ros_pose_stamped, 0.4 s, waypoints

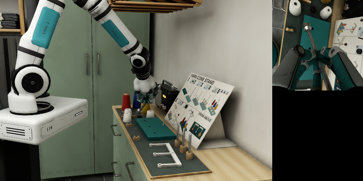R 354 443 163, -1 54 -84, 99 -14 -10, 7, tips 0 -10 142, 8 -3 142, 9 9 142, -8 9 143, -8 -3 141. Base. Camera 691 -740 463, -31 93 -20, 95 32 1
pose: {position: {x: 0.3539, y: 0.4435, z: 0.1635}, orientation: {x: -0.733, y: -0.619, z: -0.178, w: 0.217}}
gripper: {position: 0.0071}
thumb: {thumb_x: 0.0000, thumb_y: -0.0099, thumb_z: 0.1421}
index: {index_x: 0.0084, index_y: -0.0031, index_z: 0.1420}
middle: {middle_x: 0.0089, middle_y: 0.0090, middle_z: 0.1422}
ring: {ring_x: -0.0084, ring_y: 0.0087, ring_z: 0.1427}
little: {little_x: -0.0081, little_y: -0.0029, little_z: 0.1413}
base: {forward: 0.0000, left: 0.0000, turn_left: 0.000}

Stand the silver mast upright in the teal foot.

pose: {position: {x: 0.3902, y: 0.4701, z: 0.2002}, orientation: {x: -0.589, y: -0.765, z: -0.249, w: 0.075}}
gripper: {position: 0.0081}
thumb: {thumb_x: 0.0000, thumb_y: 0.0068, thumb_z: 0.1297}
index: {index_x: -0.0176, index_y: 0.0047, index_z: 0.1200}
middle: {middle_x: -0.0101, middle_y: -0.0099, middle_z: 0.1232}
ring: {ring_x: 0.0106, ring_y: -0.0123, ring_z: 0.1207}
little: {little_x: 0.0159, little_y: 0.0031, little_z: 0.1213}
base: {forward: -0.0001, left: 0.0001, turn_left: 0.000}
